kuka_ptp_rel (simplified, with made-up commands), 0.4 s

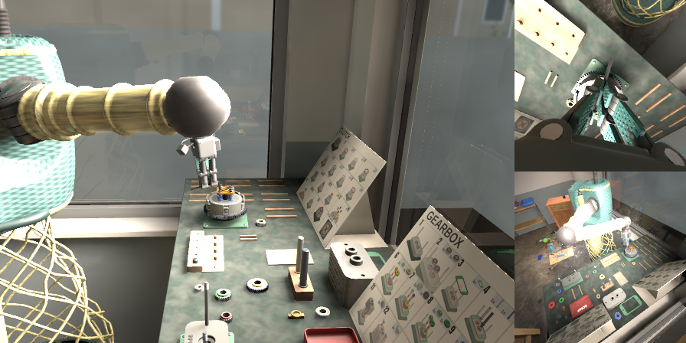R joints 115 67 59 138 -96 -76 -101, 525 -270 144, 13 -2 -99, 15 99 0, 4. Torso joints 693. Base. Camera -70 -1436 640, 52 79 -33, 84 -54 3

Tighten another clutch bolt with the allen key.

PTP_REL {A1 0.24, A2 -3.03, A3 0.24, A4 -3.72, A5 7.78, A6 -2.02, A7 6.37}
GRIP(0.0)
